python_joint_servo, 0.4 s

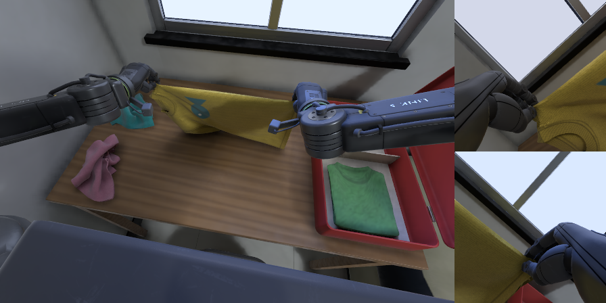R joints 106 37 -123 131 17 -81 114, 519 -96 238, 48 1 -87, 87 1 48, 0, tips 13 41 102, 18 49 106, 4 47 105, -11 41 102, -24 42 92. L joints 60 80 -73 132 12 -53 80, 519 287 239, 50 0 -87, -87 0 -50, 0, tips 14 -46 99, 21 -50 106, 4 -46 104, -10 -42 102, -23 -44 92. Torso joints 715. Base. Head 10 58. Camera 121 13 611, 52 9 -85, 17 -98 0
right.servo_j([1.856, 0.642, -2.138, 2.286, 0.302, -1.408, 1.992])
right.gripper.move(0.000)
right.move_thumb(0.013, 0.041, 0.102)
right.move_index(0.018, 0.049, 0.106)
right.move_middle(0.004, 0.047, 0.105)
right.move_ring(-0.011, 0.041, 0.102)
right.move_little(-0.024, 0.042, 0.092)
left.servo_j([1.053, 1.400, -1.282, 2.303, 0.217, -0.917, 1.390])
left.gripper.move(0.000)
left.move_thumb(0.014, -0.046, 0.099)
left.move_index(0.021, -0.050, 0.106)
left.move_middle(0.004, -0.046, 0.104)
left.move_ring(-0.010, -0.042, 0.102)
left.move_little(-0.023, -0.044, 0.092)
torso.move(0.715)
base.move(0.000, 0.000, 0.000)
head.move(0.174, 1.013)

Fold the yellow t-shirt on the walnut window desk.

right.servo_j([1.887, 0.605, -2.360, 2.451, 0.167, -1.406, 2.058])
right.move_thumb(0.018, 0.070, 0.082)
right.move_index(0.016, 0.024, 0.094)
right.move_middle(0.004, 0.035, 0.099)
right.move_little(-0.023, 0.042, 0.092)
left.servo_j([0.917, 1.521, -1.375, 2.455, 0.027, -0.932, 1.553])
left.move_thumb(0.018, -0.067, 0.084)
left.move_index(0.016, -0.028, 0.095)
left.move_middle(0.004, -0.038, 0.100)
left.move_ring(-0.010, -0.043, 0.102)
left.move_little(-0.023, -0.045, 0.092)
head.move(0.172, 1.012)
